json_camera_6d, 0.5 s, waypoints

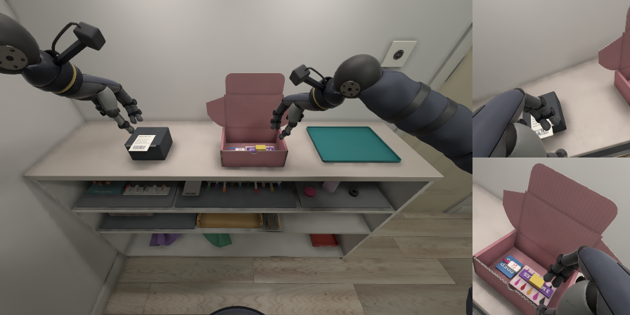R 124 -79 513, -30 72 63, -21 -69 69, 31, tips 15 24 124, 23 71 126, 6 71 125, -10 40 66, -22 39 59. L -254 -86 436, 28 69 67, 15 65 -74, 33, tips 15 -22 124, 24 -70 125, 6 -71 125, -10 -40 66, -21 -39 60. Base. Head -5 43. Camera 1269, 0 -73 -68
{"right": {"position": [0.124, -0.079, 0.513], "rotation": [-0.932, -0.073, -0.355, -0.210, -0.691, 0.692], "gripper": 0.031, "thumb": [0.015, 0.024, 0.124], "index": [0.023, 0.071, 0.126], "middle": [0.006, 0.071, 0.125], "ring": [-0.010, 0.040, 0.066], "little": [-0.022, 0.039, 0.059]}, "left": {"position": [-0.254, -0.086, 0.436], "rotation": [0.949, -0.306, -0.079, 0.149, 0.654, -0.742], "gripper": 0.033, "thumb": [0.015, -0.022, 0.124], "index": [0.024, -0.070, 0.125], "middle": [0.006, -0.071, 0.125], "ring": [-0.010, -0.040, 0.066], "little": [-0.021, -0.039, 0.060]}, "base": [0.000, 0.000, 0.000], "head": [-0.079, 0.746]}

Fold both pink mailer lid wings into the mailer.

{"right": {"position": [0.214, -0.136, 0.535], "rotation": [-0.884, -0.259, -0.389, -0.106, -0.699, 0.707], "gripper": 0.026, "thumb": [0.015, 0.024, 0.124], "index": [0.024, 0.070, 0.125], "middle": [0.006, 0.070, 0.125], "ring": [-0.010, 0.040, 0.066], "little": [-0.021, 0.040, 0.060]}, "left": {"position": [-0.178, -0.141, 0.518], "rotation": [0.897, -0.374, -0.236, 0.082, 0.666, -0.742], "gripper": 0.022, "thumb": [0.015, -0.027, 0.124], "index": [0.024, -0.067, 0.125], "middle": [0.006, -0.068, 0.125], "ring": [-0.010, -0.040, 0.067], "little": [-0.021, -0.039, 0.060]}, "base": [0.000, 0.000, -0.001], "head": [-0.079, 0.746]}
